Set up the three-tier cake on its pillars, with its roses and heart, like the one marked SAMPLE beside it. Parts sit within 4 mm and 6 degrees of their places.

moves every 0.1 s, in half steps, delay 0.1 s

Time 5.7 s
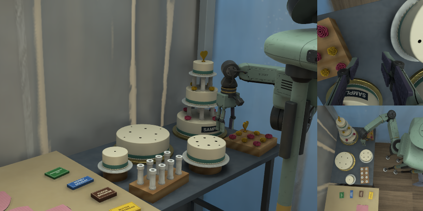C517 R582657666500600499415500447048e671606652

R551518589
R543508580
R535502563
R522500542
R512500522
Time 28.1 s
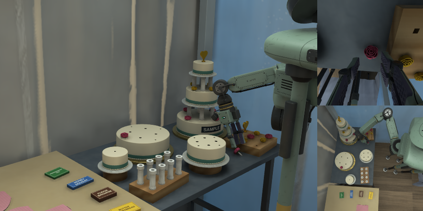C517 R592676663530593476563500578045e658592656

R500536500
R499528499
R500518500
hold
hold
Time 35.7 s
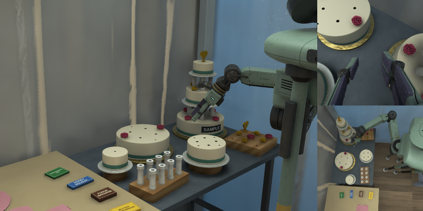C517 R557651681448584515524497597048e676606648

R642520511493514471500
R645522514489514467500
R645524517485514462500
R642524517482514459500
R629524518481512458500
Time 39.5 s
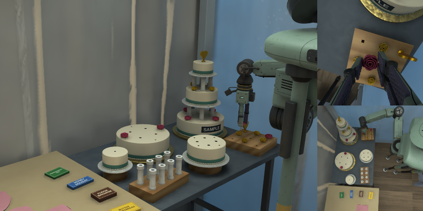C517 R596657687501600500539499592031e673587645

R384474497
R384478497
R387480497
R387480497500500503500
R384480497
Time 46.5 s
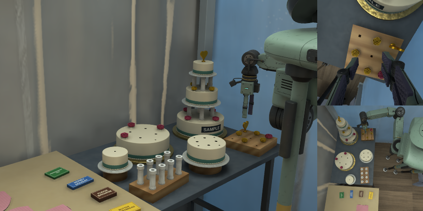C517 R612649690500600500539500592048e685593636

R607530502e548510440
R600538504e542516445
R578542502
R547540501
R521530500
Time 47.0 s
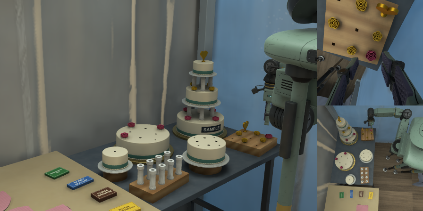C517 R634659690500600500539500592048e695597624

hold
R501502501
hold
hold
R499516499
R499532496
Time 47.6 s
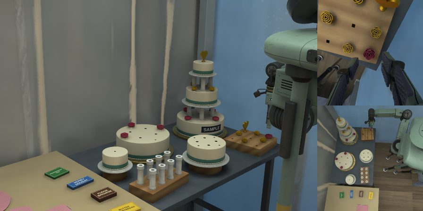C517 R635661690500600500539500592048e695598624

R499546496
R500552500
R499546501
R500534500
R500518500
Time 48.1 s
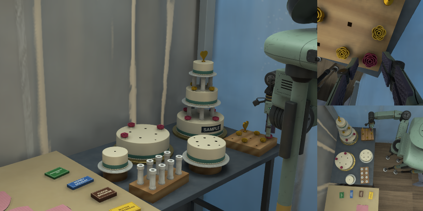C517 R634672690500600500539500592048e696604624

hold
hold
hold
R501498499500500500482
hold
R500500500
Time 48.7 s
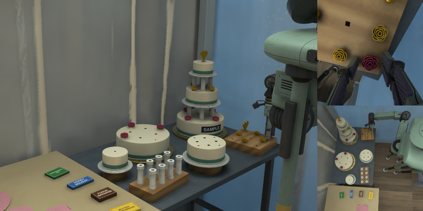C517 R635674690500600500539500592045e696604624

hold
hold
hold
R500488500500500500497
R500468500
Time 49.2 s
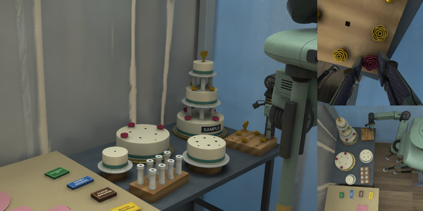C517 R634673690500600500539500592031e696604624

R494450497500500500496
R482442495500500500509
R457442485
R426450475
R404460468
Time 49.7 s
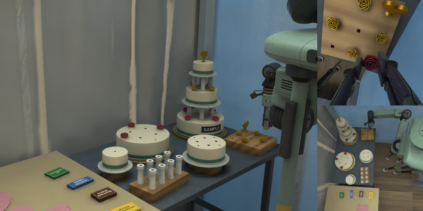C517 R626659687500600500539500592031e693596626

R393468465
R390474465
R391476464
R390478465
R393480465
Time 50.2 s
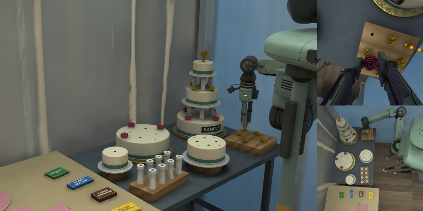C517 R598652677501600500539499592031e680589640

R389482463
R391482464
R393484465e418492553
R390484465e414518559
R390486465e410520555
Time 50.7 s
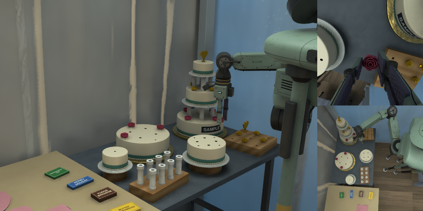C517 R569647667501600500539500592031e658586654

R389486463
R391488464
R389490463
R389494463
R389496463
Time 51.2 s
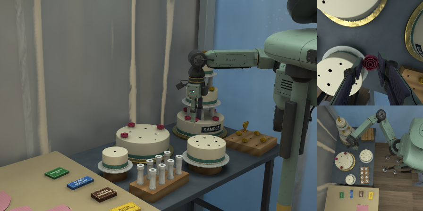C517 R540645657501600500539500592031e630584662

R389500463
R389506463
R396514465
R401524468
R421532475
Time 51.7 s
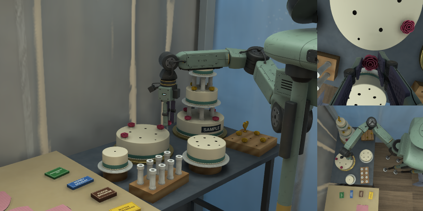C517 R512647647501600500539500592031e601585661

R451536485
R479528495
hold
hold
hold
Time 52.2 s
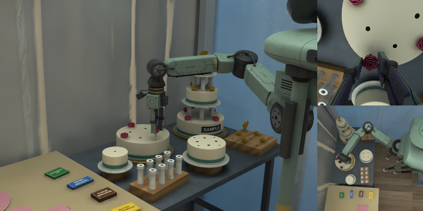C517 R505653645500600500539500592031e594588660

hold
hold
R500508500
R501514501
R501520501
R501522501
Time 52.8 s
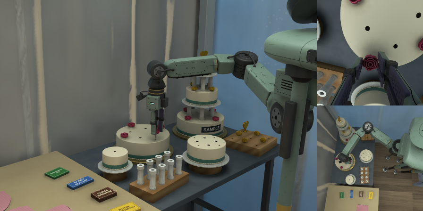C517 R505655645500600500539500592031e594589661

R500524500
R499524499
R500522500
R500518500
R500512500
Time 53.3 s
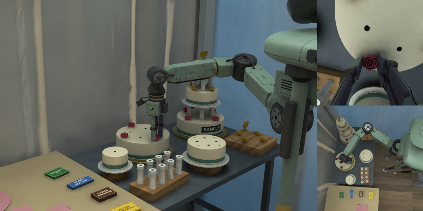C517 R505661645500600500539500592031e594592662

hold
hold
hold
R500500500499500501510
R500500500499500501507
R500500500500500500500
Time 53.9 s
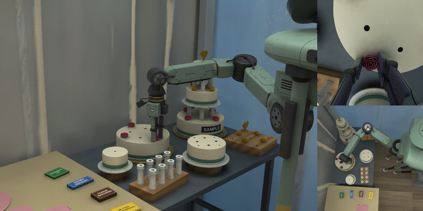C517 R505661645500600499539501592035e594592662

hold
R499496501
R500482500
R500462500
R503448494
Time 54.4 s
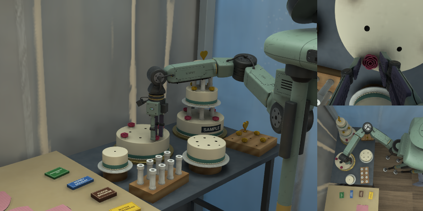C517 R505658645500600500539500592038e594591661

R505442482500498500500
R511450455500494500500
R519464426499490499500
R523480406500488500500e497502500
R525492399500488500500e491520505
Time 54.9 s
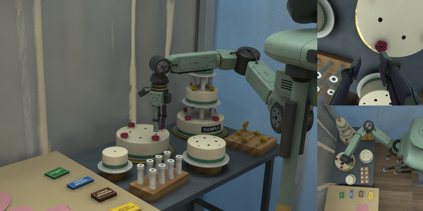C517 R509646631500600500533500594038e595585660

R526504398499488499500e486516502
R525512399499488499500e479502495
R523526406499490499500e476504495
R519536420499490501500
R514540450
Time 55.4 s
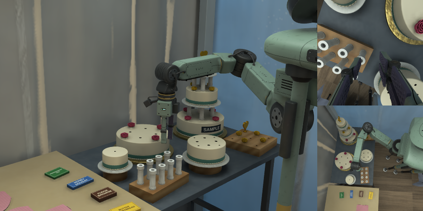C517 R516651607500600500524500597038e590587659

R505534476
R502520493499500499500
R499508499
hold
hold
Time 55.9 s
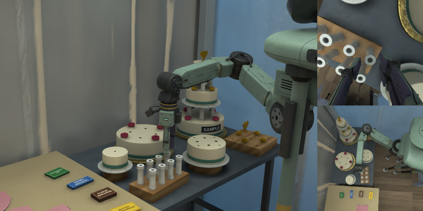C517 R516656603500600500523500597038e588589659

R500516500
R500532500
R501538499
R500530500
R500518500
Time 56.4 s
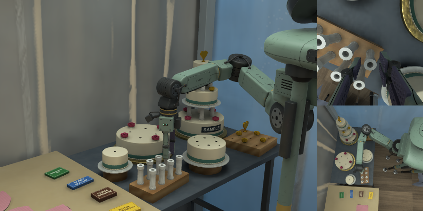C517 R516663603500600499523501597038e587592659

hold
R500500500503500500500
hold
hold
R501500501500500500484
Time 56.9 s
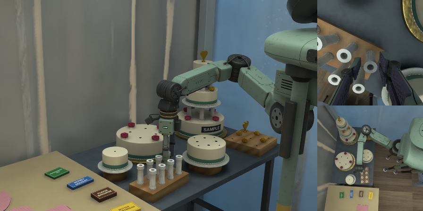C517 R516663603500600501523499597038e587592659

hold
R500500500
hold
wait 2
R500498500
R500480500
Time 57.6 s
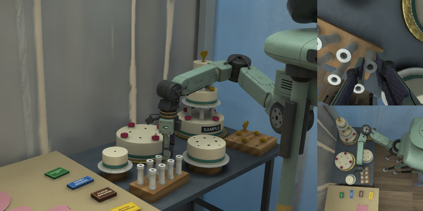C517 R516663604500600501523500597023e587592659

R500460500
R498440504
R496428514
R488426540
R480432567
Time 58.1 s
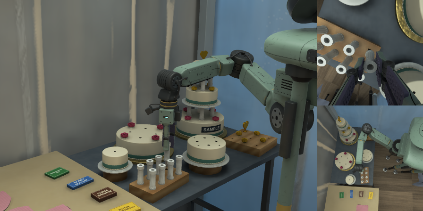C517 R516650606500600501523500597023e590586658

R474446588
R473458598
R470466600
R470470600
R469476603500500500500
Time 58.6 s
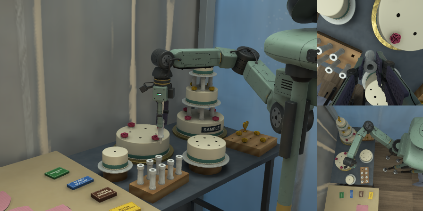C517 R508637629500600500523500597023e593584659

R469480606
R471484605
R468488605
R468494607
R466504606
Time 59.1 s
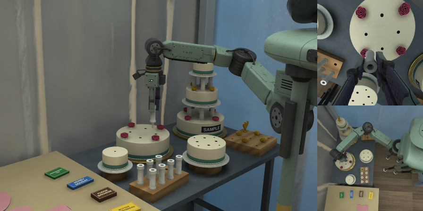C517 R500632657500600499523501597023e588587658

R471520596
R475534585
R483540556
R490538528
R497524508
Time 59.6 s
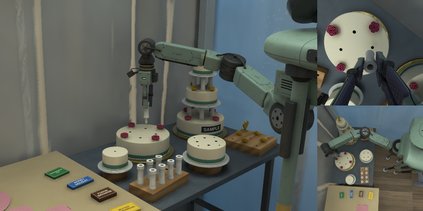C517 R494640678500600499523501597023e580592656

hold
hold
hold
R499506499503500500500
R500512500
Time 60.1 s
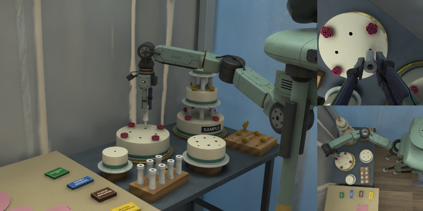C517 R494641678500600500523500597023e581593657

R500518500
R500522500
R500526500
R500530500
R500530500
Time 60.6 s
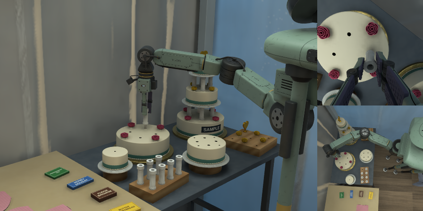C517 R494646678500600501523499597023e581596658

R500524500
R500514500
hold
hold
R499500499500500500515
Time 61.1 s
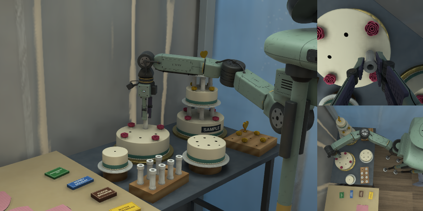C517 R494651678500600501523499597023e582597658

hold
hold
hold
hold
hold
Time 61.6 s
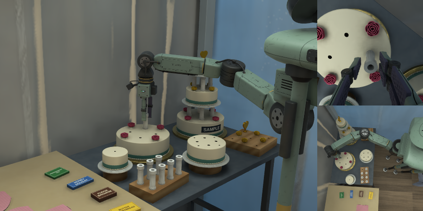C517 R493651678500600501523499597038e581597658

R500496500
R500478500
R500458500
R502444490
R506440473
R510452440
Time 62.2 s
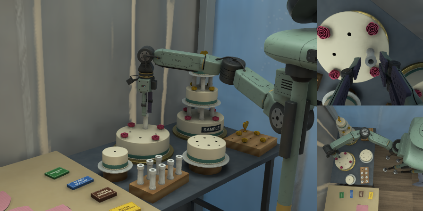C517 R494641677500600501523499597038e582592657

R514470411
R518486392
R520498388e521492505
R520508385
R520516385
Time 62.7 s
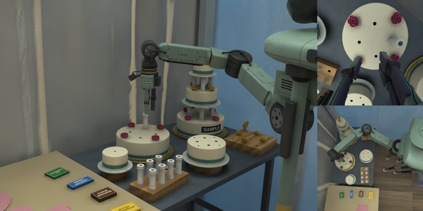C517 R498636652500600502523498597038e588587658

R518520383
R518522386
R518524386
R518526386
R518530386
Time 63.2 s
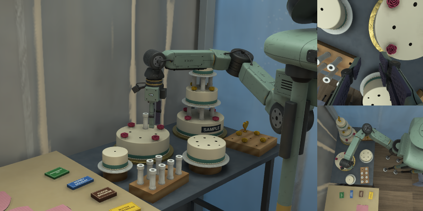C517 R504641622500600502523498597038e586586657

R518536389497500500500
R516542399
R514548411
R509546441
R504538469
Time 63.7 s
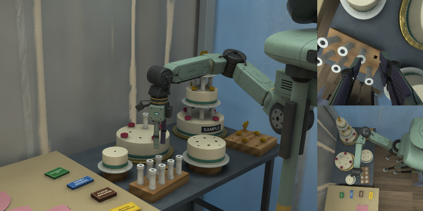C517 R508652596500600501523499597038e577587653

R502522490
R500508497
hold
hold
R500516500499500499500
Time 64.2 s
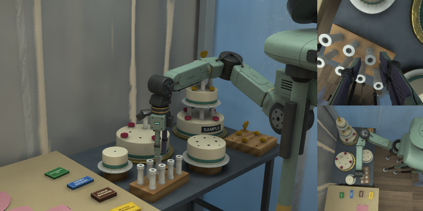C517 R509656594500600501523499597038e576588653

R500530500
R500536500
R500530500e497520506
R500518500
R500506500
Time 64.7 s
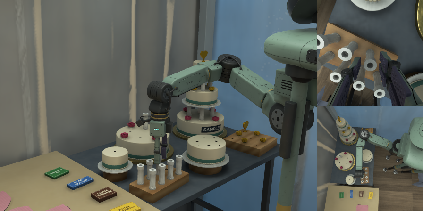C517 R509663594501600500523500597038e575593654

hold
hold
R500500500500500500484
hold
hold
hold
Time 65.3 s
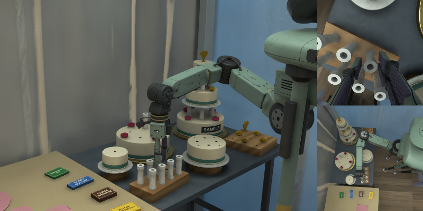C517 R509663594501600500523500597027e575593654

hold
hold
R500490500
R500470500
R498452504
R498440507
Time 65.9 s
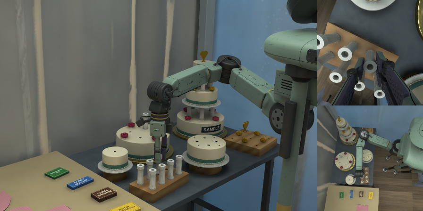C517 R509659594500600500523500597023e576590653

R490438525
R478444553
R468454578
R463460593
R460466599
